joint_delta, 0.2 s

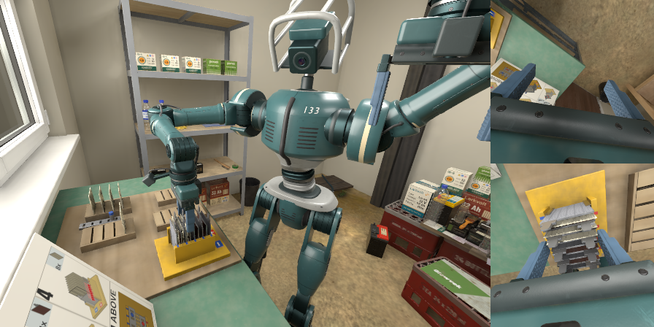R joints 84 41 -92 110 -96 86 92, 423 -149 969, 0 0 -100, -39 -92 0, 77. L joints -12 134 37 96 136 -101 30, 372 309 1306, 0 0 -100, 0 100 0, 110. Torso joints 451. Base. Camera 755 288 1350, -76 -54 -36, -59 80 5

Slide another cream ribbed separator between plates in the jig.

R500500500500500500500513 B500500500
